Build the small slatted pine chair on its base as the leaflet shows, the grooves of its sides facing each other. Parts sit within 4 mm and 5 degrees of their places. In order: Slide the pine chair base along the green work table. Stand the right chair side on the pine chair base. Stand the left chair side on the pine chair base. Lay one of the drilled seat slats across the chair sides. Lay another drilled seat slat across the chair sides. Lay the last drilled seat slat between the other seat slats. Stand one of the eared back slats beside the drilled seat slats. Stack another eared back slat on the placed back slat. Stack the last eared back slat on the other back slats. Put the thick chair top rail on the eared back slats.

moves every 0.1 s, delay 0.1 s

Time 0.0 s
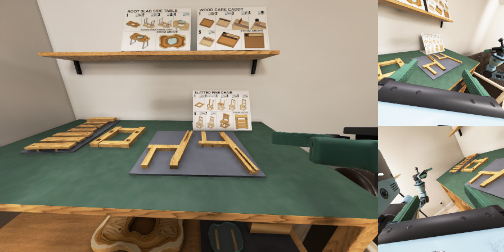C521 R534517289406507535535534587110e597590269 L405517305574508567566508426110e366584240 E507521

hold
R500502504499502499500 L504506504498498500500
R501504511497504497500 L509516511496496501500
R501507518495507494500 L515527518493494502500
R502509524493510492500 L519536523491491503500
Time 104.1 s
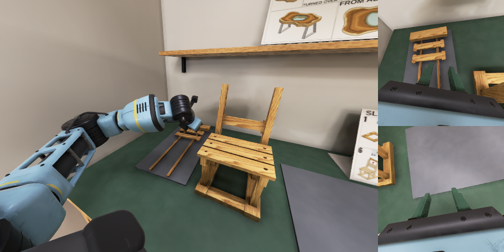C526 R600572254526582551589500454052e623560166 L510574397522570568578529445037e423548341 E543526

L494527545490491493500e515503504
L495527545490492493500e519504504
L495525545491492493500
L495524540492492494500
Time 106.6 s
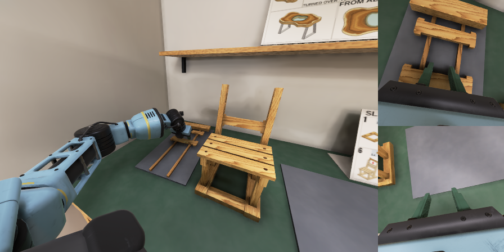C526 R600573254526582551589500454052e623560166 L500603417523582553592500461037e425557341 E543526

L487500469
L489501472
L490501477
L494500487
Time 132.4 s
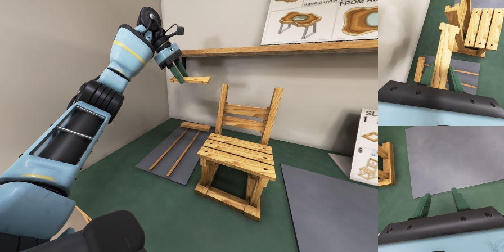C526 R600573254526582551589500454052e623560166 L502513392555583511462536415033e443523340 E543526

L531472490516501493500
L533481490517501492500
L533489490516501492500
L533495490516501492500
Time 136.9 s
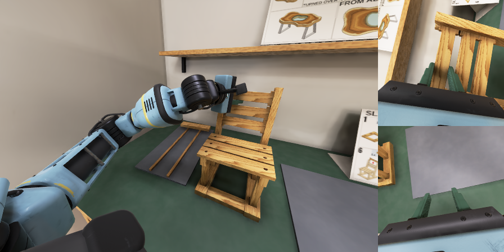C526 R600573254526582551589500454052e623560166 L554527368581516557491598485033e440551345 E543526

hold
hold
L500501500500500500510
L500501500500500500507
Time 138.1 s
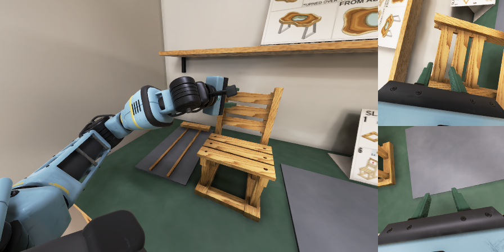C526 R600573254526582551589500454052e623560166 L544527364581516557492598485040e433552344 E543526

L456503502e452495485
L455503505e448493480
L458502505
L467502503
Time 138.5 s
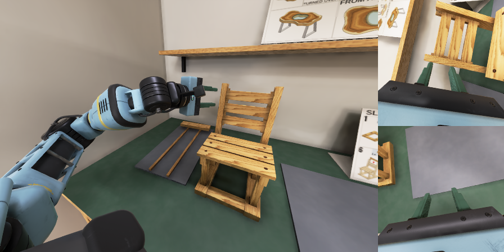C526 R600572254526582551589500454052e623560166 L525527365581516557492598485040e413550337 E543526

L477503502
L488501502
hold
hold
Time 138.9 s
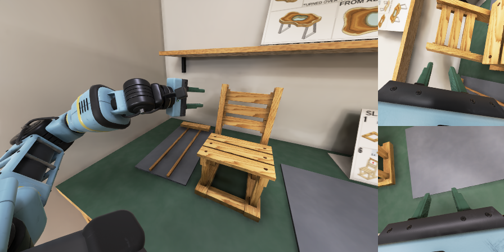C526 R600573254526582551589500454052e623560166 L517528365581516557492598485040e401548330 E543526

hold
L500500500 B500500499
B500500492
B500500480
B500500465
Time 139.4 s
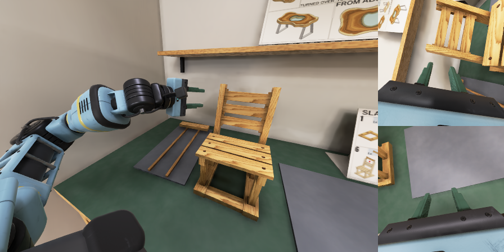C526 R600572254526582551589500454052e623560167 L517528366581516557492598484040e400548330 E543526

B500500452
B500501441
B500501433
B500500429
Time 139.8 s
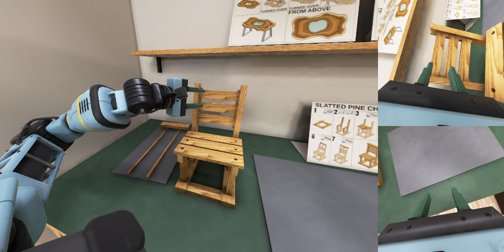C526 R600572254526582551589500454052e624560170 L517528366581516557491598484040e398548328 E543526

B501500429
B501501431
B500501436
B500500444
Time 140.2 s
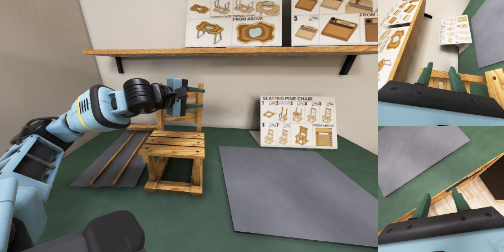C526 R600573254526582551589500454052e623560169 L517528366581516557491598484040e398548328 E543526

B500500454
B500500467
B500500482
hold
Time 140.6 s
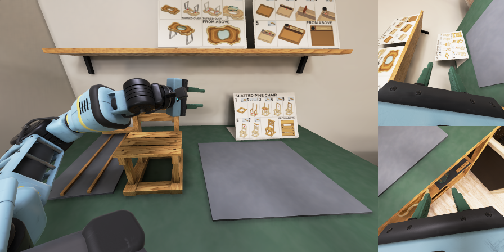C526 R600573254526582551589500454052e623560167 L517528366581516557491598484040e400548330 E543526

hold
hold
hold
L489498500496498498500
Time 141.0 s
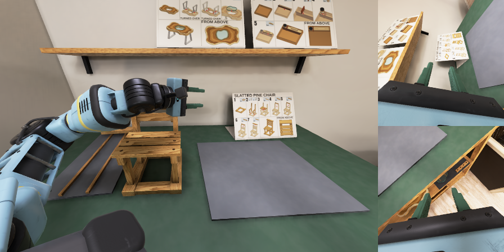C526 R600573254526582551589500454052e623560166 L517528366581516557491598484040e401548330 E543526

L476495500493496496500
L464492501490495494500
L458491501487494493497
L456490500486493492500
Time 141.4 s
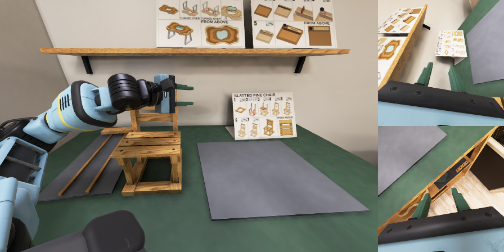C526 R600572254526582551589500454052e623560166 L505526366578518560500596472040e393546324 E543526

L455490501486492492500
L455491501486493492500
L454491501486493492500e477498467
L455491501486493493500
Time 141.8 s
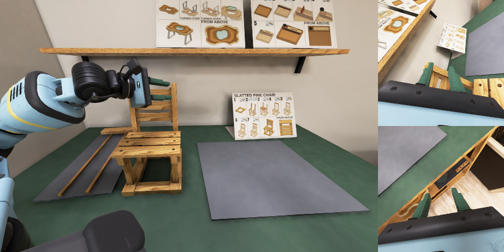C526 R600573254526582551589500454052e623560166 L485521366573522564515587453037e380543310 E543526

L455491501486493493500
L455492501486492492500
L455493502486492492500
L455495505486492492500e490504478
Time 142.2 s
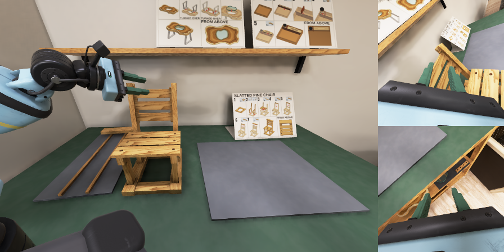C526 R600572254526582551589500454052e623560166 L465517367568528567531572439037e372543296 E543526

L457498508487491492500e493505483
L457503512488490492500
L458507515488490492500
L459510519489489492500
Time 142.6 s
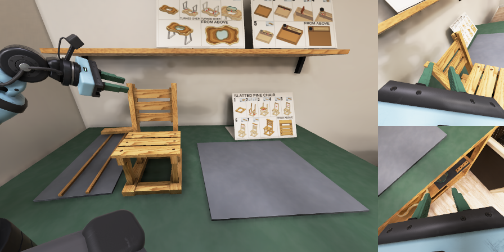C526 R600573254526582551589500454052e623560166 L446518371563533571548555432037e369545287 E543526

L460515524490488492500
L464520528492487492500e498502493
L466525532493486493500e499502497
L470529535494486494500e500499500
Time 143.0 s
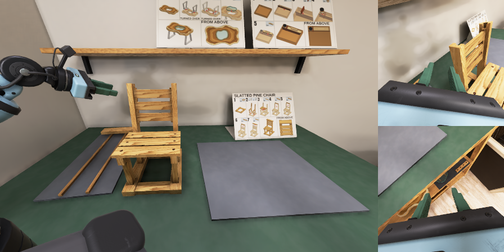C526 R600573254526582551589500454052e623560166 L429525382553536576567538436037e367545282 E543526

L474531537496486494500e501497503
L477533537497487495500e502499507
L478533537497487495500e504498513
L479534538497486495500e505496515
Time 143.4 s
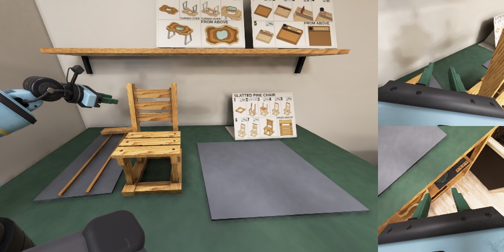C526 R600573254526582551589500454052e623560166 L418539398541537583581527448037e368545284 E543526

L479533537497487496500e506497517
L479533537497487496500e507499519
L479533537498487495500e509500523
L479534538498487495500e511503526
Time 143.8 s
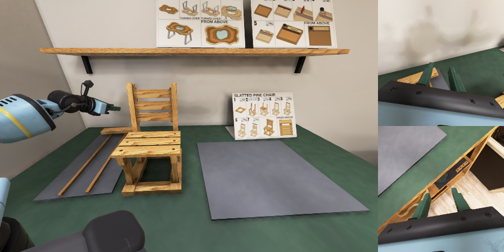C526 R600572254526582551589500454052e623560166 L408553414526539588592519465037e370544291 E543526

L479533537497487495500e513505528
L479533537497486495500e516504531
L479533537497486496500e518507530
L479534537497487496500
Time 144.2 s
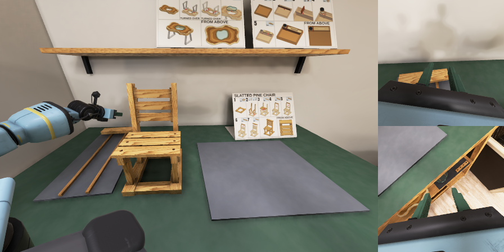C526 R600572253526582551589500454052e623560166 L398568430511542590598511483037e376545303 E543526

L479532537498487495500
L480533535498487496500
L482530533498488496500
L485525528498490496500
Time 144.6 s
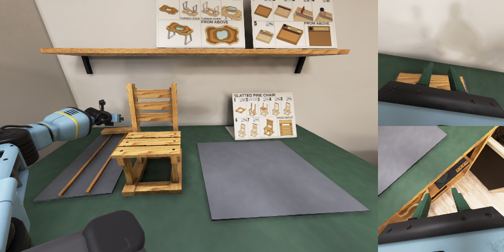C526 R600573254526582551589500454052e623560166 L389583446497545589600503501037e387549318 E543526

L489519521498492497500
L494510512
hold
hold
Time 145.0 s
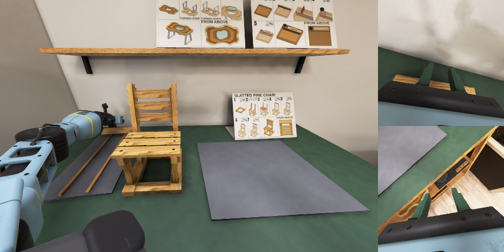C526 R600573254526582551589500454052e623560166 L385590453491547588599500510037e399553329 E543526

hold
L502510500500499500500
L502519500
L502521501
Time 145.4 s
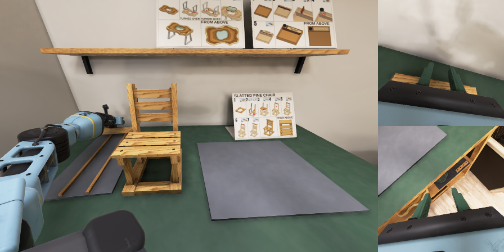C526 R600573254526582551589500454052e623560166 L385593453490547588599500511037e399553329 E543526

L501518500
L500511500
L499504499
L501501491
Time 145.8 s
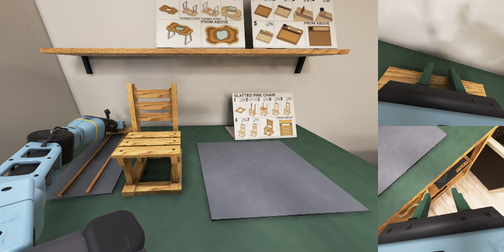C526 R600573254526582551589500454052e623560166 L385599453490547588599500511037e401556330 E543526

L502501483
L502501477
L504501472
L504501468
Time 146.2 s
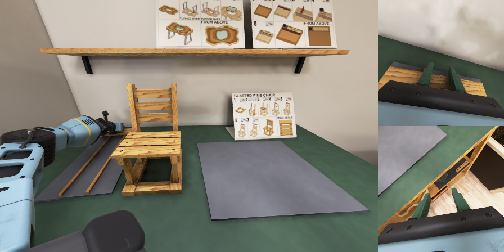C526 R600573254526582551589500454052e623560166 L386599446490547588599500511037e393553324 E543526

L504502467
L505502468e477495474
L505502468
L504502468
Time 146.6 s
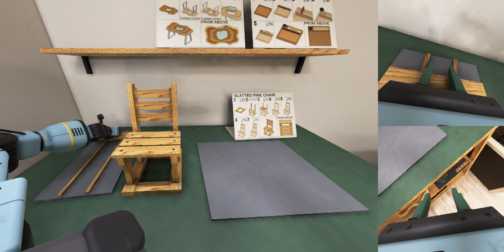C526 R600573254526582551589500454052e623560166 L388598432490546588599500511037e382548313 E543526

L503503468
L504503468499500500500
L504503468
L504503468
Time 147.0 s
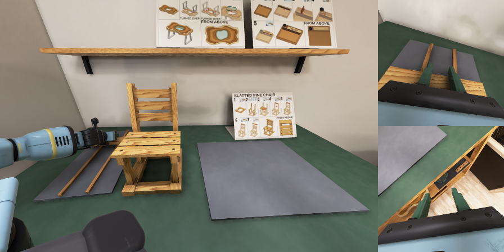C526 R600572254526582551589500454052e623560166 L390598418490546588599500511037e374547301 E543526

L504503468
L504503468
L504503468
L503504469
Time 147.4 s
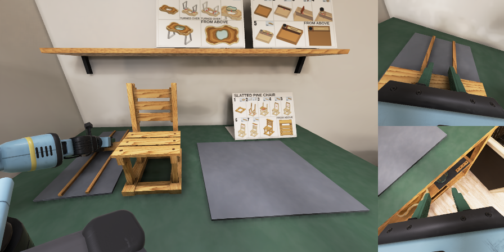C526 R600572254526582551589500454052e623560166 L392598404490546588599500511037e369547290 E543526

L503504473
L502504480
L501504490
hold
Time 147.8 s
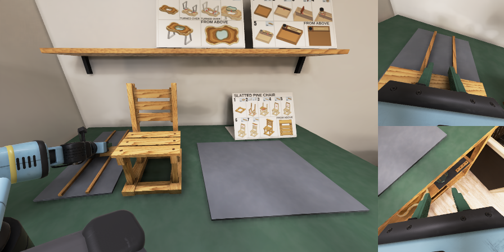C526 R600572254526582551589500454052e623560166 L393598394490546588599500511037e367547280 E543526

hold
L498491498498499501504
L496479497497499502518
L490477493494500506500
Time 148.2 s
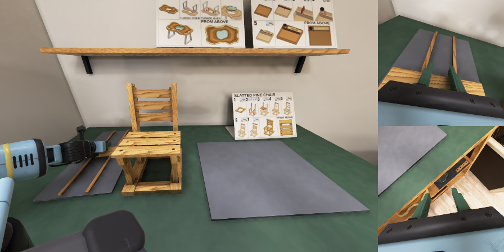C526 R600572253526582551589500454052e623560166 L392595393489547587599501512045e367545279 E543526

L485484488489499511512
L482488486487499513500
L482491486487499512500
L483492485487500512503
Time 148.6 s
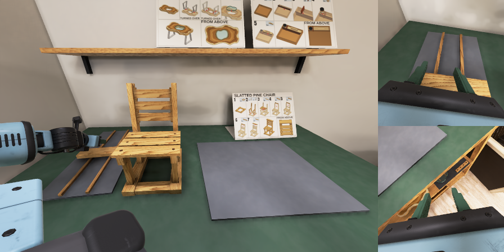C526 R600572254526582551589500454052e623560166 L386588388480558579598519512064e368531278 E543526

L485492484486501511505
L487494483485502510500
L488495483485503509500
L490495484484505507500e511476499
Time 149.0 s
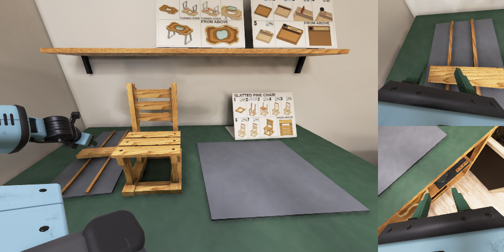C526 R600572254526582551589500454052e623560166 L379585381471570566593536504069e373517278 E543526

L493496484484506505500e511479500
L495498485484507504500
L496499486484508503500
L498499488485509502500
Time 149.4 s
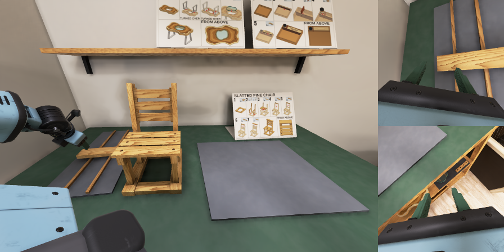C526 R600573254526582551589500454052e623560166 L376584374470581550589542485069e378507278 E543526

L500501489485510500500
L501503491486511498500
L502504493487513497500
L503504495488514496500
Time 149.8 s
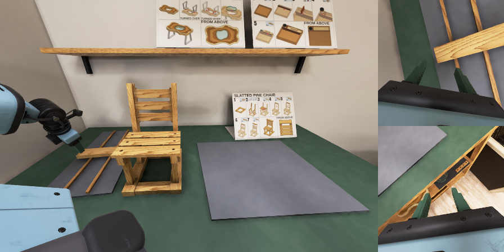C526 R600573254526582551589500454052e623560166 L376585369478591536586536463069e379506278 E543526

L504504497489513495500
L505504499491514494500
L506504502492515494500
L506505503493515493500
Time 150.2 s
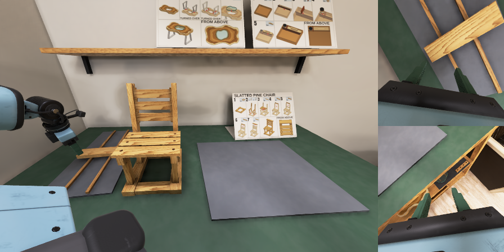C526 R600572254526582551589500454052e623560166 L378586368492597524577522441069e376511280 E543526

L507505505494515492500
L507504506496515492500
L507504507497516491500
L507503507498516491500
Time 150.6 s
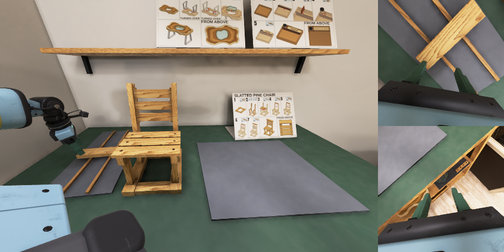C526 R600572254526582551589500454052e623560166 L381588371508598516563508423069e374519285 E543526

L507502508499515491500
L507502510501515491500
L507501511502515490500
L507501511502515490500
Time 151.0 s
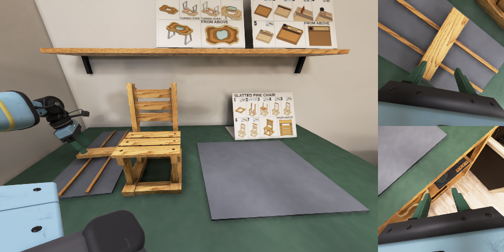C526 R600572254526582551589500454052e623560166 L384589375526596512544499410069e373526290 E543526

L507500511503514490500
L507500511503514490500
L506500510503514491500
L505500508503512492500
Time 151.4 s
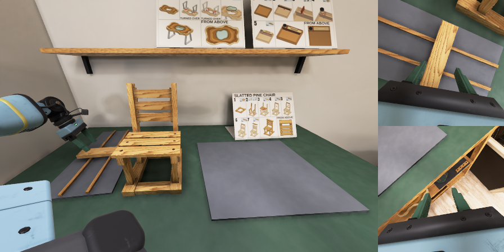C526 R600572254526582551589500454052e623560166 L387589379542590508523498403069e374534297 E543526

L504500506502509494500
L503500504501505497500
hold
L500500500
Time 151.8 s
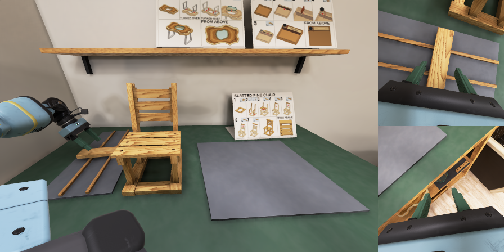C526 R600572254526582551589500454052e623560166 L389589382550587505511499401069e377538303 E543526

hold
hold
hold
L499500500
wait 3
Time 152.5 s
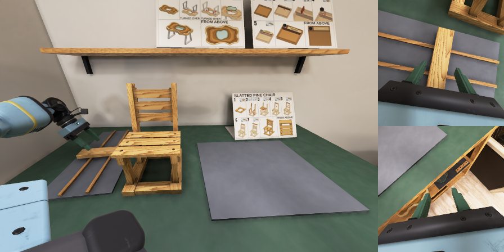C526 R600572254526582551589500454052e623560166 L388589382549587505512499401069e377538303 E543526

L500509500
L500519500500499499500
L501523500
L501522501501499500500
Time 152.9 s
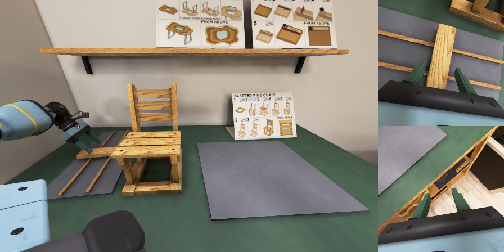C526 R600572254526582551589500454052e623560166 L388594382550586505512499401069e377539303 E543526

L501520501
L500518500
L500511500
hold
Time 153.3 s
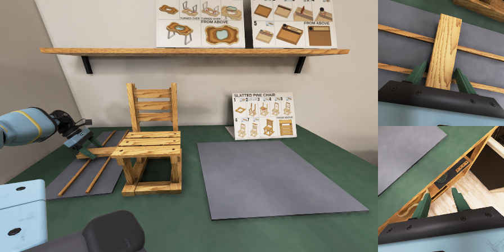C526 R600572254526582551589500454052e623560166 L389603382550586506513500401069e377540304 E543526

hold
L500500500500500500460
L500500500500500500460
L500500500500500500460
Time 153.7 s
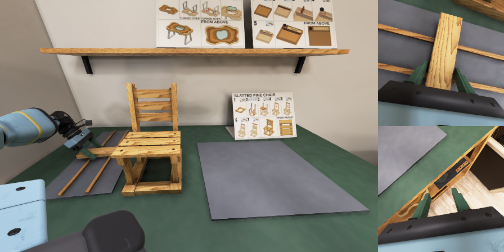C526 R600572254526582551589500454052e623560166 L389603382550586506513500401058e377541304 E543526

L500500500500500500460
L500500500500500500490
L500500500500500500490
L500500500500500500490
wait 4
L500491500e499500497
L500481500e498499495
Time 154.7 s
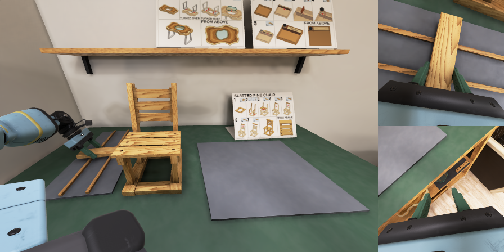C526 R600572254526582551589500454052e623560166 L389603382550586506513500401054e377541304 E543526

L500478499
L500482499
L500490500
hold
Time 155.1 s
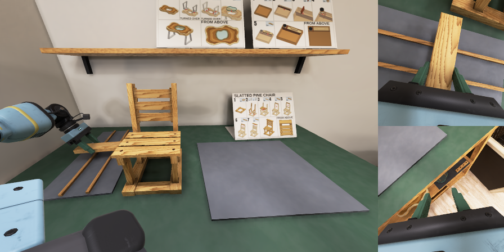C526 R600573254526582551589500454052e623560166 L389595382550587506513500401054e376540303 E543526

hold
hold
R500497500 L500497500e501494500
R500490500e498502505 L500490500e502483500
R500482500e497499507 L500482500501500499500e502471501
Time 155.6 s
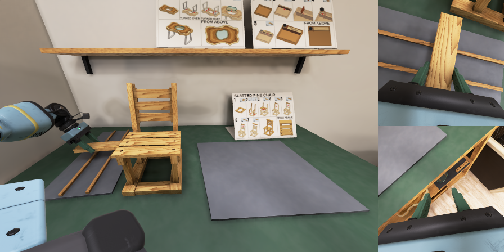C526 R600572254526582551589500454052e623560166 L389594382550586506513500401054e376539303 E543526

R501476499501500499500e496492506 L500476501e502466501
R501473499e497487507 L500472501e502467501
R500474500e497486507 L500473500e501470500
R500477500e496485505 L500476500e501472500
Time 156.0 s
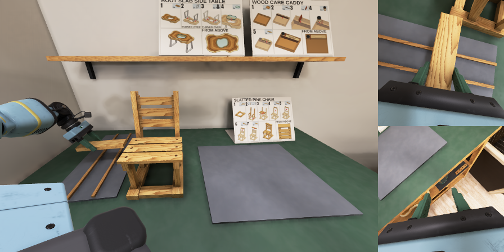C526 R602571255527581552589500454052e623566171 L391593384551586507513500401054e379534305 E543526

R500481500e496486502 L500480500e501474501
R500487500499500501500e495489499 L500486500e501477501
R500496500e495495498 L500494500499500501500e501484502
R500502501 L500500500e501494502
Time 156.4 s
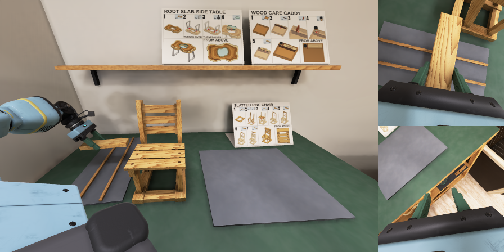C526 R605572258526582551589500454052e624570175 L393594386551586507513500401054e382533308 E543526

L500501500500500500500e501499500
L500499500
hold
L500497500
